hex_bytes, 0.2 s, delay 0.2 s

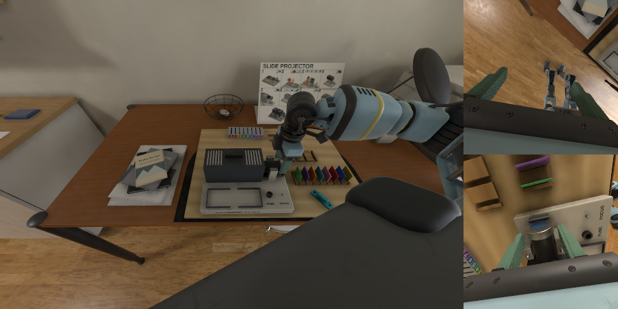R 172 418 348, -1 100 0, 2 0 -100, 58. L -396 119 60, 0 100 0, 91 0 41, 110. Base. Head -24 47. Camera 520, 0 73 68, 100 0 0

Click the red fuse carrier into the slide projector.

5F66A974D8008165DB79B800800800800800800000800800800800800
